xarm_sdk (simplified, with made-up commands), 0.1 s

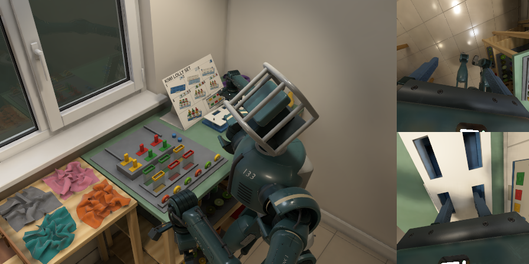R -112 -780 50, 0 0 -100, 56 -83 0, 47. L 362 206 249, 0 0 -100, 0 -100 0, 110. Base. Camera 471 796 1136, -19 -78 -60, -97 24 0
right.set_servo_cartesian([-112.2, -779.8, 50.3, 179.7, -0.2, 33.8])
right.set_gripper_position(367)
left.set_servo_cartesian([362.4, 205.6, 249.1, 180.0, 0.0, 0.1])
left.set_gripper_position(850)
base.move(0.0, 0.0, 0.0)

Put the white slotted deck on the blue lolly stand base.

right.set_servo_cartesian([-112.3, -779.8, 50.3, 179.7, -0.1, 33.8])
right.set_gripper_position(483)
left.set_servo_cartesian([362.4, 205.5, 249.2, 180.0, 0.0, 0.1])
base.move(-0.1, 0.0, 0.0)
